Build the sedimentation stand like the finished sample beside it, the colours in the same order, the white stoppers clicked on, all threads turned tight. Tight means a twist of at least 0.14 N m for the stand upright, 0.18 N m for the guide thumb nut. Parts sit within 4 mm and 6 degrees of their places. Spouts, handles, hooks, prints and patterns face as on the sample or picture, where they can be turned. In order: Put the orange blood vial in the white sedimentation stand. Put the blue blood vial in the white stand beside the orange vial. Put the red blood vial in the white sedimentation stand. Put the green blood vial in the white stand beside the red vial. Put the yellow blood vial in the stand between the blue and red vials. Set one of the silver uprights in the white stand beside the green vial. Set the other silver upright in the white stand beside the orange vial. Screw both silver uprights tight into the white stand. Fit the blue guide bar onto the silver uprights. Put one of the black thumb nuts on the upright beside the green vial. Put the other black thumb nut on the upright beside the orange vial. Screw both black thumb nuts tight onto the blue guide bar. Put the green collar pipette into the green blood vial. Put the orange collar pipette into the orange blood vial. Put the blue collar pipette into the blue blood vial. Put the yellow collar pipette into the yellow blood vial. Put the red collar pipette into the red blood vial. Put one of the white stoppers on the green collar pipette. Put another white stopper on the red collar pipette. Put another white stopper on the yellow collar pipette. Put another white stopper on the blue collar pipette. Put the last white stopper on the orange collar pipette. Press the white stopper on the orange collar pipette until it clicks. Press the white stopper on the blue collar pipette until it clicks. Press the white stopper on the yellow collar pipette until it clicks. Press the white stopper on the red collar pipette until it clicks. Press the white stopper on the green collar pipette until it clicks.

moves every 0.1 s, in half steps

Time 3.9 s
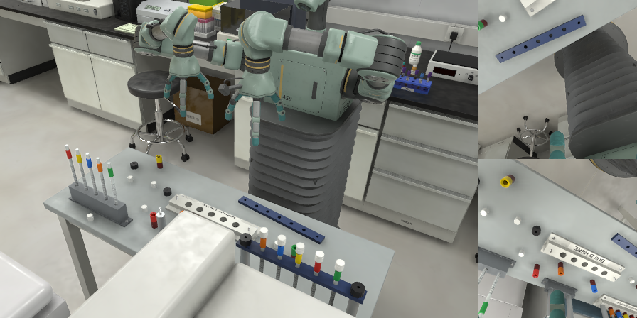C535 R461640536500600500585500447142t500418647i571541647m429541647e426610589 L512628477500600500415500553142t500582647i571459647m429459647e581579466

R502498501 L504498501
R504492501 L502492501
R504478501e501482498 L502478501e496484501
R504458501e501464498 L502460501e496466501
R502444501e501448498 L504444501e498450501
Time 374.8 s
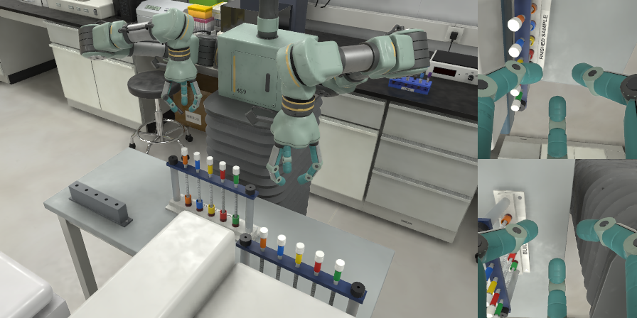C535 R460638522500600500585500552041t500471646i525514646m476514647e396597545 L527623415500600500488500599032t500524647i521488647m479488647e586571454

R501498504
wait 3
R503498503
hold
hold
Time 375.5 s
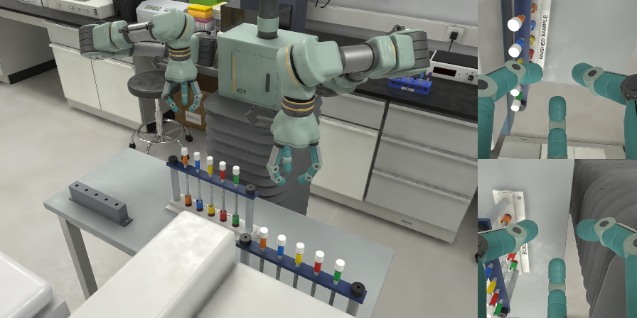C535 R460638522500600500585500552041t500471646i525514646m476514647e396597544 L527623415500600500488500599032t500524647i521488647m479488647e586571454

hold
hold
hold
hold
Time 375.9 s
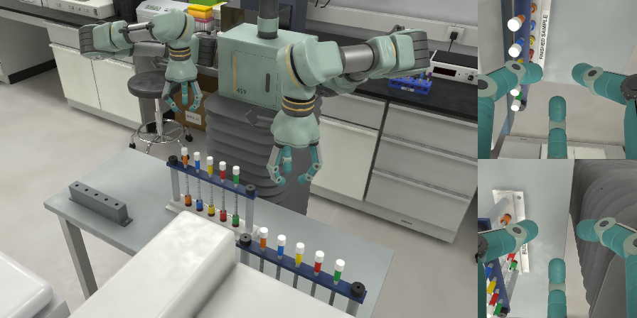C535 R460638522500600500585500552041t500471646i525514646m476514647e396597544 L527623415500600500488500599032t500524647i521488647m479488647e586571454

hold
hold
hold
hold
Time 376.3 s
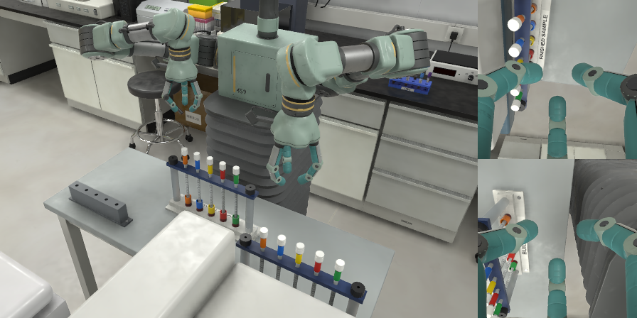C535 R460638522500600500585500552041t500471646i525514646m476514647e396597544 L527623415500600500488500599032t500524647i521488647m479488647e586571454

done
